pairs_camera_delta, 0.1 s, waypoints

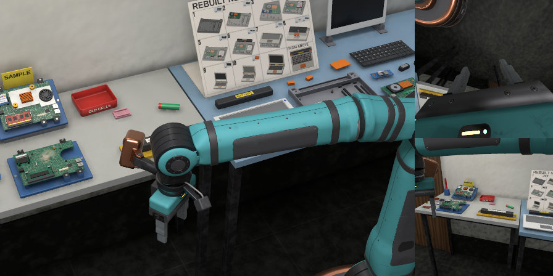R -76 188 1494, -5 74 67, -50 56 -66, 69. Camera 1351, 4 -75 -66

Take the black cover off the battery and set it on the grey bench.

position x=-10 y=-46 z=+65 rotation rx=+2.3 ry=-9.7 rz=-2.4 grip=-13
